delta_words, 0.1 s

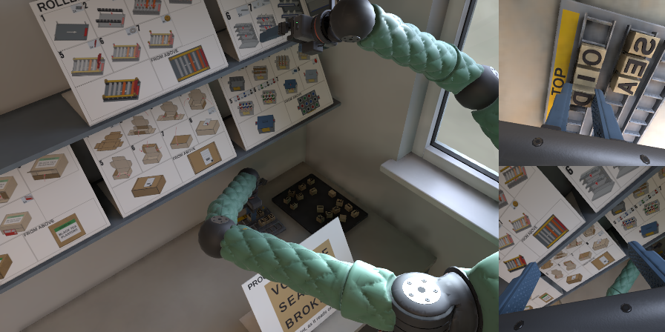R 57 498 982, -61 51 60, 79 46 41, 110. L -66 1400 1241, 0 100 0, 55 0 -83, 25. Base. Camera 1442, -3 67 74, 100 5 0

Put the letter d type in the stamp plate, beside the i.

R right 0 L left 1 down 6 tipaway 0 close 25 B500500500
